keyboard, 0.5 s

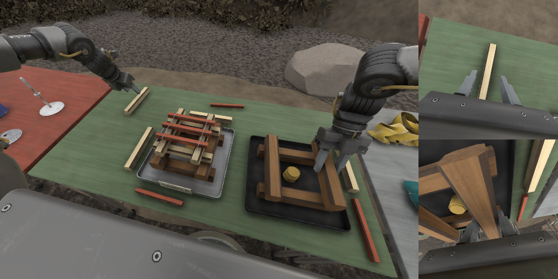R 350 431 220, -10 88 -46, 98 0 -21, 40. L -356 446 632, 13 88 45, 96 0 -28, 50. Base. Camera 521, 0 79 61, 100 0 0

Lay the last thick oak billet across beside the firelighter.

R> f20 x12 L> f46 w1
